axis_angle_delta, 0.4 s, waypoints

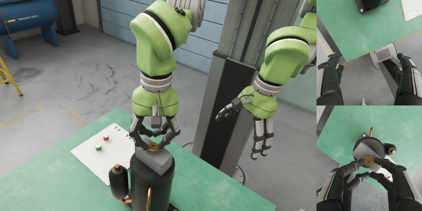R 562 45 286, 0 1 -100, 69 -72 0, 22, tips 17 -19 147, 18 19 148, -18 7 142, -18 -6 142. L 342 180 237, 7 -9 -99, -41 -91 5, 126, tips 18 74 147, 18 -74 147, -18 -74 147, -18 74 147. Base. Camera 835 269 659, -62 -49 -61, -65 76 5

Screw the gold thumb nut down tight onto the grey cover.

right position: 0.0 0.0 1.1; rotation: 0.07 0.17 -0.98 0.4; gripper: 4.1; thumb: 0.1 -1.1 -0.1; index: 0.0 1.2 -0.2; middle: 0.0 1.7 0.2; ring: 0.0 -1.9 0.3
left position: 0.0 0.0 0.0; rotation: 0.94 -0.33 -0.01 0.1
base: 0.0 0.0 0.0
